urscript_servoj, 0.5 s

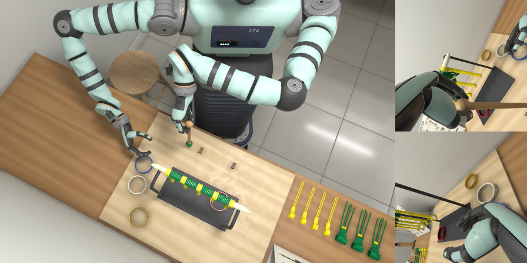R joints 6 92 -42 113 38 31 134, 410 -311 934, 29 95 10, 80 -18 -57, 40, tips 13 13 105, 18 66 105, 4 66 105. L joints 108 2 -68 93 106 -140 126, 375 -166 1075, 21 34 -92, -91 42 -5, 16, tips 10 -25 103, 17 -53 105, 4 -55 105. Torso joints 253. Base. Camera 659 -131 1895, -30 -1 -95, -1 100 0
servoj([0.0999, 1.5982, -0.7404, 1.9724, 0.6688, 0.5339, 2.3412]) # right
rq_move(129) # right
set_thumb([0.013, 0.013, 0.105]) # right
set_index([0.018, 0.066, 0.105]) # right
set_middle([0.004, 0.066, 0.105]) # right
servoj([1.8887, 0.0346, -1.1837, 1.6179, 1.8570, -2.4359, 2.2022]) # left
rq_move(204) # left
set_thumb([0.010, -0.025, 0.103]) # left
set_index([0.017, -0.053, 0.105]) # left
set_middle([0.004, -0.055, 0.105]) # left
set_torso([0.253])
set_base([0.000, 0.000, 0.0000])

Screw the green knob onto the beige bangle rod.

servoj([0.1005, 1.5972, -0.7408, 1.9721, 0.6688, 0.5327, 2.3415]) # right
rq_move(127) # right
servoj([1.8046, 0.1406, -1.1877, 1.7445, 1.7655, -2.3255, 2.1777]) # left
rq_move(251) # left
set_thumb([0.014, -0.043, 0.097]) # left
set_index([0.017, -0.041, 0.101]) # left
set_middle([0.004, -0.047, 0.102]) # left
set_base([0.000, 0.000, 0.0001])
